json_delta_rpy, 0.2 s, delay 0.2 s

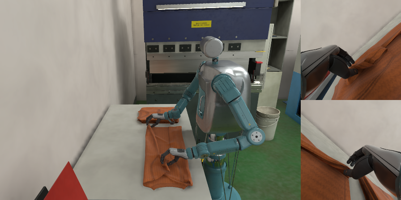R 490 -138 37, 62 -1 -79, 79 -2 62, 23, tips 15 28 125, 22 64 126, 4 66 126. L 385 356 44, 62 -1 -79, -79 2 -62, 21, tips 15 -29 125, 21 -65 126, 4 -65 125. Base. Camera 423 1410 811, 3 -94 -34, -100 -3 -3

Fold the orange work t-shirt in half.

{"right": {"grip": 0.46, "thumb": {"thumb_x": -0.1, "thumb_y": 1.1, "thumb_z": -0.1}}, "left": {"grip": 0.46, "thumb": {"thumb_x": 0.0, "thumb_y": -1.2, "thumb_z": 0.1}}}
